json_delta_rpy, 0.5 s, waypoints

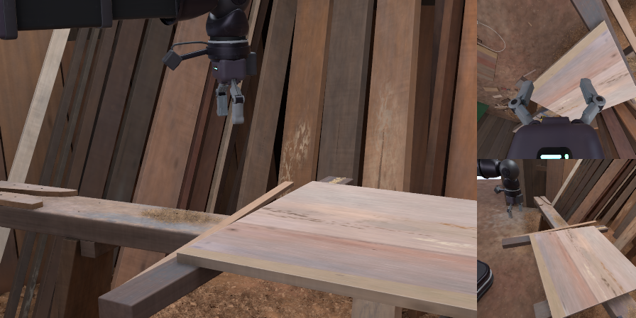R 709 167 338, 0 0 -100, 0 100 0, 70. Camera 358 -960 541, 30 93 -22, 95 -31 -2

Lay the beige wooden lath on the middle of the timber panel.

{"arm": {"position": {"x": 50.1, "y": 192.0, "z": -0.1}, "rotation": {"roll": 0.2, "pitch": -0.1, "yaw": 19.9}, "grip": 0.80}}
